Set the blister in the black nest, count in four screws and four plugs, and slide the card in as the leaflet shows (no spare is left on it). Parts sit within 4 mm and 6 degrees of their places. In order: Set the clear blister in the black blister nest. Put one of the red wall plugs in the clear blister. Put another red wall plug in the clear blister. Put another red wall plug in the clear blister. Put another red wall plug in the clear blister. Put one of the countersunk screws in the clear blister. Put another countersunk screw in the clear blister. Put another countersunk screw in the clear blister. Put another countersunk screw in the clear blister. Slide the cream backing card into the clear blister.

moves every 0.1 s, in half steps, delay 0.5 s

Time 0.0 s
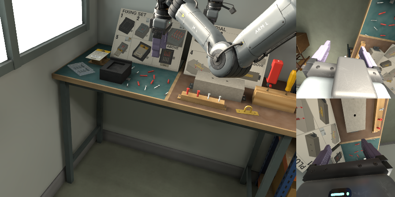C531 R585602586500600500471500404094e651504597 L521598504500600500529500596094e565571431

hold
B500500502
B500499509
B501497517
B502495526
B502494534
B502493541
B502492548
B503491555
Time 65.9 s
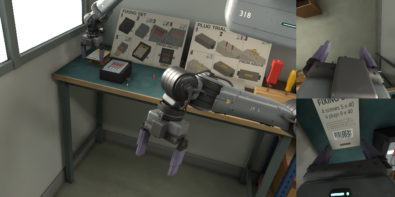C531 R440656605500600500596500471085e491542560 L519628384485596477423503564094e613598405

hold
R494486485
R493472471
R493466464
R493474436
R491480397
R489488374
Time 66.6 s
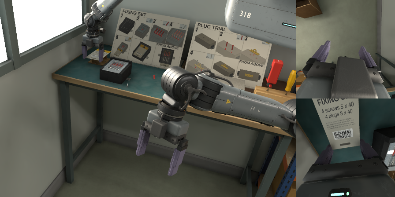C531 R440656605500600500596500471085e491542560 L519628384485596477423503564094e613598405

R487494370
R493498370499498498500
R502496371
R518496373498498501500
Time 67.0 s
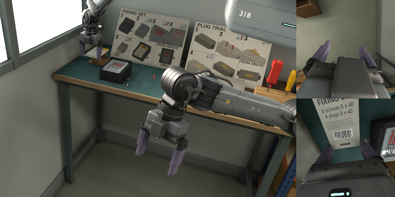C531 R438650596499600500596501471085e491530563 L519628384485596477423503564094e613598405

R540496380498496501500
R561496389497494499500
R574496397496492500500
R578500413496492500500
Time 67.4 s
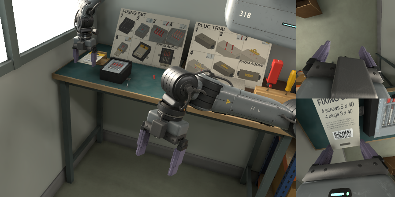C531 R436648564500600500596500472085e491525563 L519628384485596477423503563094e613598405

R575506433496492500500
R553510465
R527514498500498500500e505504509
R508510510
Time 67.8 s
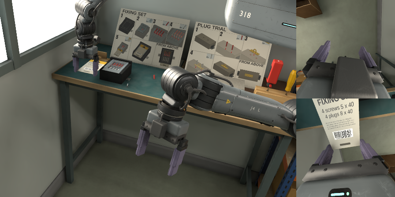C531 R445647541499600499597500475085e492523564 L519628384485596477423503563094e613598405

hold
hold
hold
R501506508
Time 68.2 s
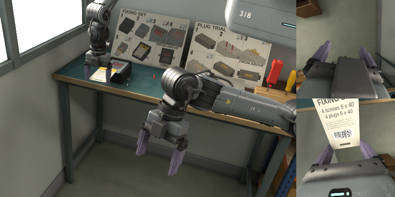C531 R460648526499600497598500480085e493521565 L519628384485596477423503563094e613598405

R503512514497500499500
R506510515
R504506516
R504502516
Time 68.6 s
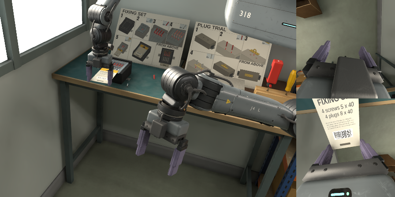C531 R461649527499600497598500480085e494522565 L519628384485596477423503564094e613598405

R506500515
R509500507
R509500501500502500500
R498500505500508500500
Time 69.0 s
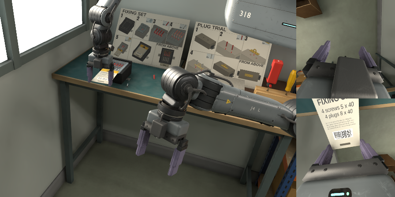C531 R462651530500600496598500480085e494522566 L519628384485596477423503564094e613598405

R488500513500514500500
R487502518502514499500
R493502515502508499500
hold
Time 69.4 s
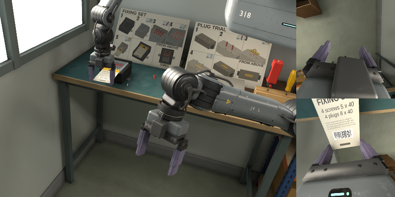C531 R463651533500600496598499480085e495521566 L519628384485596477423503564094e613598405

R499500503
hold
hold
R500500500500500500510
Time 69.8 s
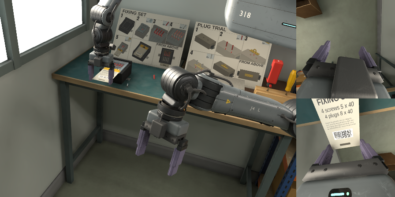C531 R461651535500600497596499472085e495521566 L519628384485596477423503564094e613598405

hold
hold
hold
R499500496
R493506481504502500500
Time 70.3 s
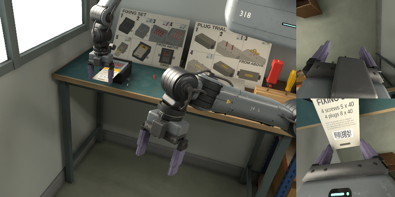C531 R461651536500600497596500472085e495521566 L519628384485596477423503564094e613598405

R488510468506502500500
R489508472504500499500
R496506489
hold
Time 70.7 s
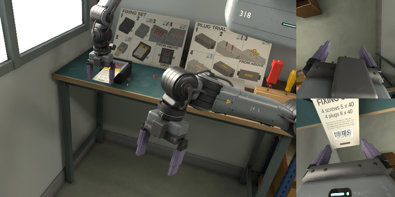C531 R461651536500600497596499472094e495521566 L519628384485596477423503564094e613598405

hold
R500500500500500500472
hold
hold
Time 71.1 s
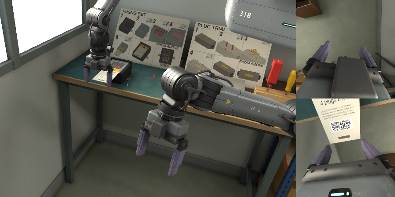C531 R459653530500600500596500471094e492525563 L519628384485596477423503563094e613598405

hold
hold
hold
R501500502
R503500507
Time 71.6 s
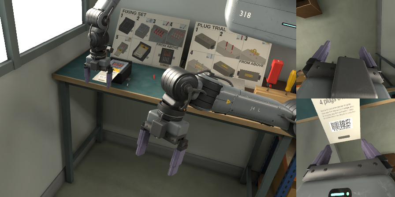C531 R459653531500600500596500471083e492525563 L519628384485596477423503563094e613598405

R506498515
R506498521
R506500521
R507500519
R508500521
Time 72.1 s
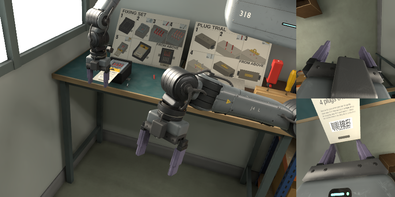C531 R459653531500600500596500471066e492524564 L519628384485596477423503564094e613598405

R506498521
R506498521
R507498519
R507500519
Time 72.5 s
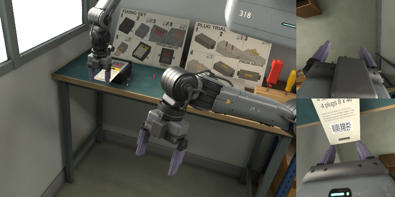C531 R460653535500600500596500471066e493522565 L519628384485596477423503564094e613598405

R505500519
R506498521
R508498527
R511500534
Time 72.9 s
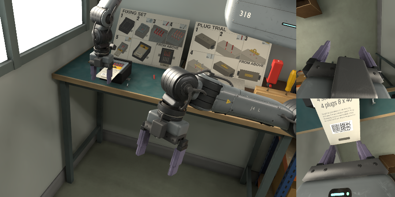C531 R462653540500600500596500471066e495520566 L519628384485596477423503564094e613598405

R510500539
R512500536
R509500529
R506500521
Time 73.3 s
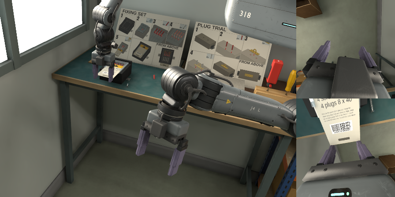C531 R463652544500600500596500471066e496518568 L519628384485596477423503564094e613598405

R504500511
hold
hold
R496474489500500500528
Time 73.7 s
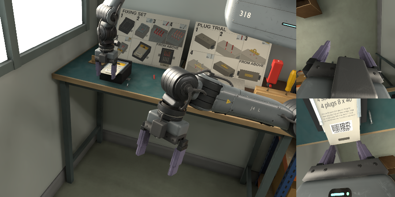C531 R465653551500600500596500471066e497517569 L519628384485596477423503564094e613598405

R493446481
R497418499
R505406519e553440527
R507426523
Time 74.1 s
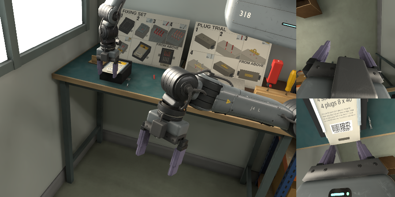C531 R466653554500600500596500471066e498516569 L519628384485596477423503564094e613598405

R505458513
R504482505
hold
hold
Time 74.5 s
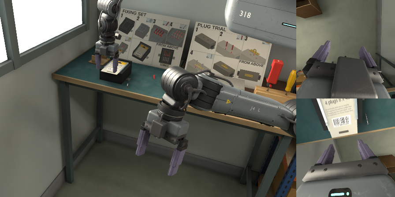C531 R466641553500600500596500471082e503509572 L519628384485596477423503563094e613598405

R498500501
hold
hold
hold
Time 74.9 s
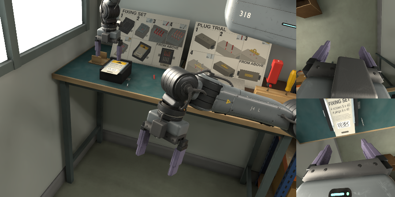C531 R467630556500600500596500471094e510501575 L519628384485596477423503564094e613598405

hold
hold
hold
hold
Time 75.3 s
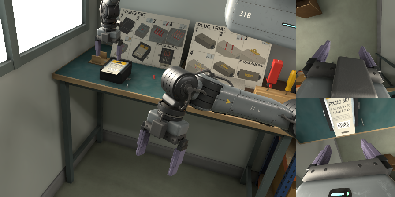C531 R467630556500600500596500471094e509501575 L519628384485596477423503564094e613598405

hold
hold
hold
hold
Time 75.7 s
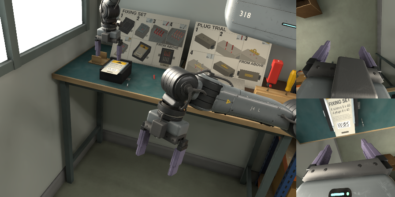C531 R467630556500600500596500471094e509501575 L519628384485596477423503564094e613598405

hold
hold
hold
hold
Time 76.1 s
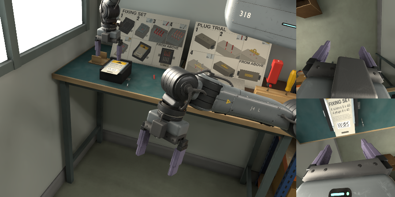C531 R467630556500600500596500471094e509501575 L519628384485596477423503564094e613598405

done
